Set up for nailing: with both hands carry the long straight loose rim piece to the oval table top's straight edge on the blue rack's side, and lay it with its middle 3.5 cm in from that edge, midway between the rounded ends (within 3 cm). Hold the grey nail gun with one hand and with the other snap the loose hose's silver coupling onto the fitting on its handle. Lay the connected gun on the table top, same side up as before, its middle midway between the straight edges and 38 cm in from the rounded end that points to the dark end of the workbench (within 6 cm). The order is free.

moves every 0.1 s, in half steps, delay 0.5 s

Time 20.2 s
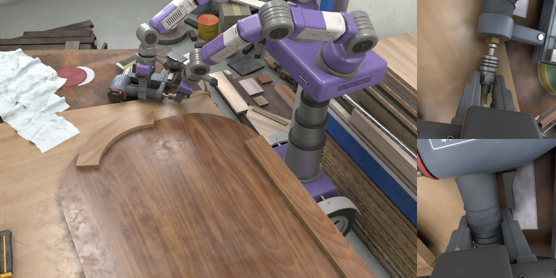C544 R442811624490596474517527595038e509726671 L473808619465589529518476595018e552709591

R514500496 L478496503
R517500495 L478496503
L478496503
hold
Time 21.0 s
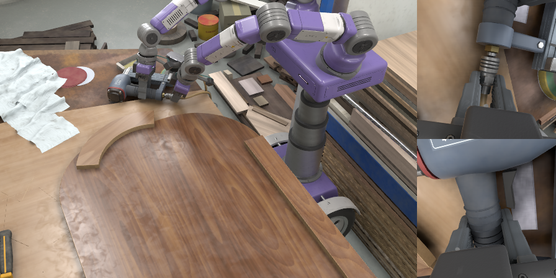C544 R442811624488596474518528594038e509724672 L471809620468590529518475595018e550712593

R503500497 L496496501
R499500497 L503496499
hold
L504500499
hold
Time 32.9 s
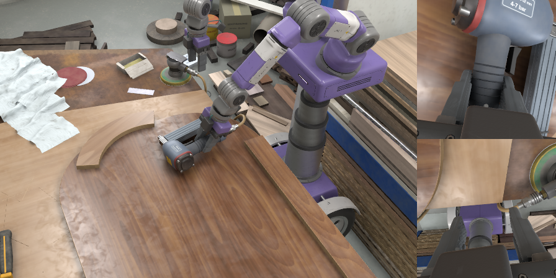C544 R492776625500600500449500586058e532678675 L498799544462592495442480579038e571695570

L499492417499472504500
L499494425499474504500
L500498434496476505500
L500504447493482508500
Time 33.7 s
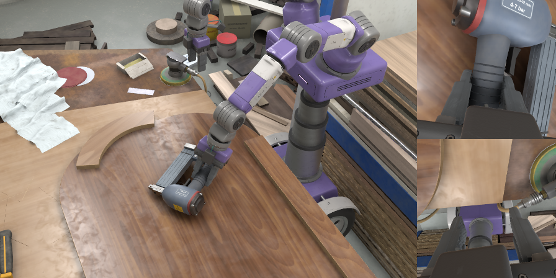C544 R492776625500600500449500586058e532678675 L497798509467592480414480548038e567712564

hold
hold
hold
hold
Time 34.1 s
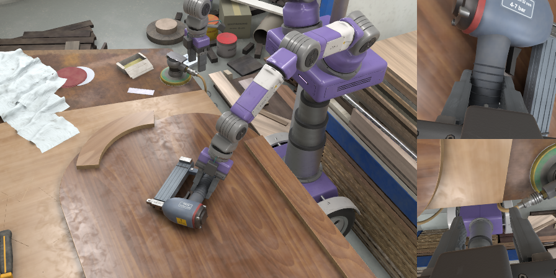C544 R492776625500600500449500586058e532678675 L497802498462588471411475539038e567716562

hold
hold
L500506500503498499516
hold
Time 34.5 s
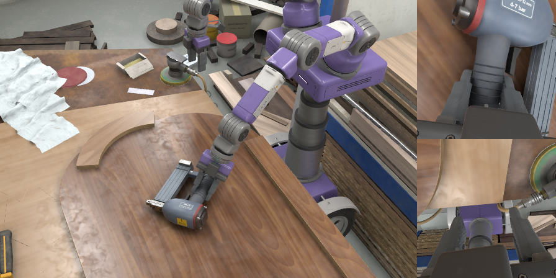C544 R492776625500600500449500586058e532678675 L497803498460586467412474539038e568716563

L500504500
hold
hold
hold
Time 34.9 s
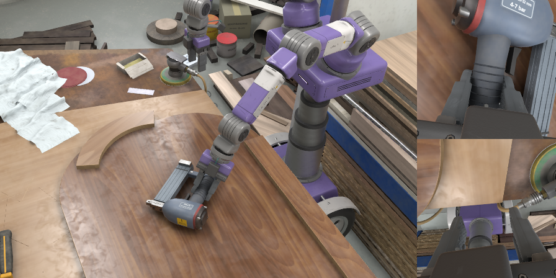C544 R492776625500600500449500586058e532678675 L497803498460586467412474539038e567716563

hold
hold
hold
L510480508
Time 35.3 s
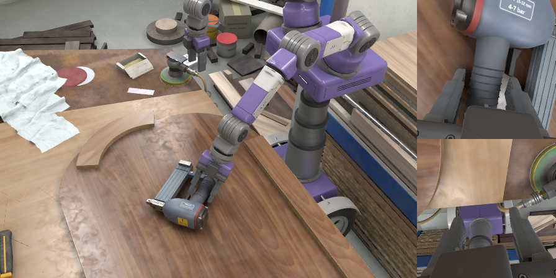C544 R492776625500600500449500586058e532678675 L497803498461586467411474538054e567717563

L520456516
L528432523
L532422528
L534412529
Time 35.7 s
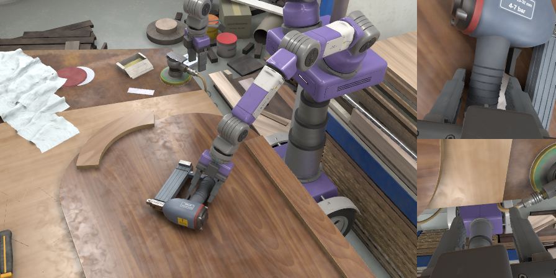C544 R492776625500600500449500586058e532678675 L497803498461586468411474538054e567717563

L532410528
L531410526
L528414523
L523428519
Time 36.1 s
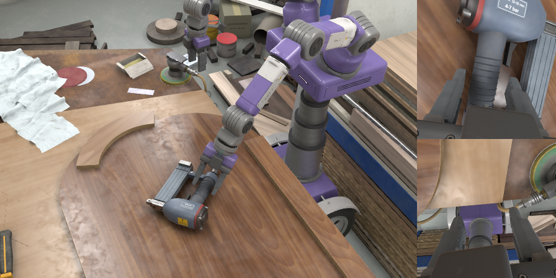C544 R492776625500600500449500586058e532678675 L501795501461586468411474538054e570706564

L516446514
L508472507
L501492503
hold
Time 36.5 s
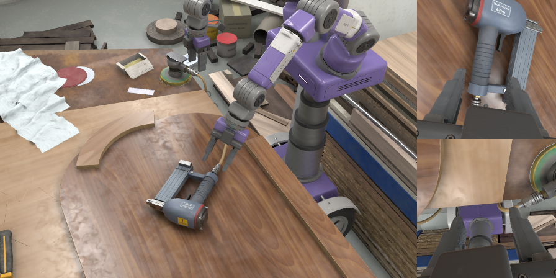C544 R492776625500600500449500586058e532678675 L507778506461586467411474538054e578687571

hold
hold
hold
hold
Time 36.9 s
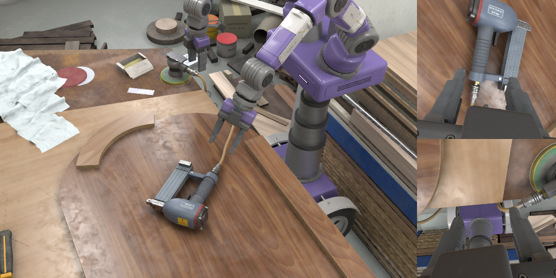C544 R492776625500600500449500586058e532678675 L511763510461586468411474538054e583679575

hold
hold
hold
hold
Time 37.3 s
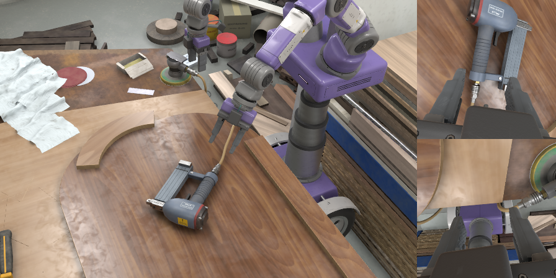C544 R492776625500600500449500586058e532678675 L511764510461586468411474538054e583679575

hold
hold
hold
hold
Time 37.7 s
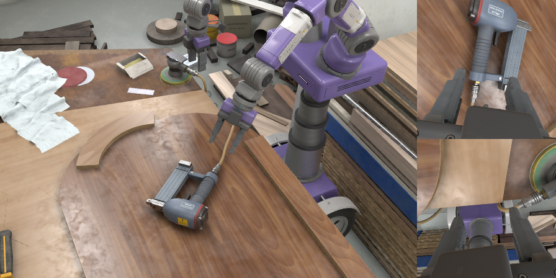C544 R492776625500600500449500586058e532678675 L511764510461586468411474538054e583679575

done
